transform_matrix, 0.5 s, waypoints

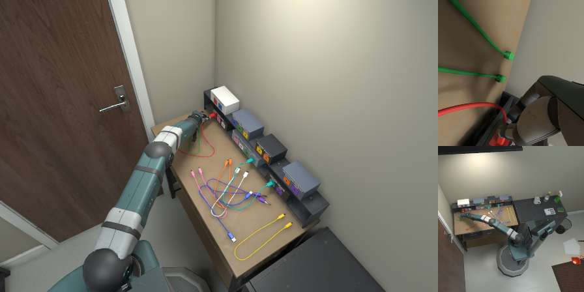R 649 -625 58, 6 -88 -46, 99 11 -8, 0, tips 15 36 125, 17 52 126, 6 44 65. Base. Camera -216 -138 977, 54 -36 -76, -52 -85 3
matrix: -0.122 0.991 0.061 0.649 0.455 0.110 -0.884 -0.625 -0.882 -0.080 -0.464 0.058; gripper: 0.000; thumb: 0.015 0.036 0.125; index: 0.017 0.052 0.126; middle: 0.006 0.044 0.065
base: 0.000 0.000 0.000

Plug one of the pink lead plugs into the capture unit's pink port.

matrix: -0.128 0.989 0.070 0.649 0.454 0.121 -0.883 -0.610 -0.882 -0.081 -0.465 0.069; gripper: 0.019; thumb: 0.015 0.023 0.124; index: 0.015 0.070 0.125; middle: 0.006 0.043 0.073
base: 0.000 0.000 0.001
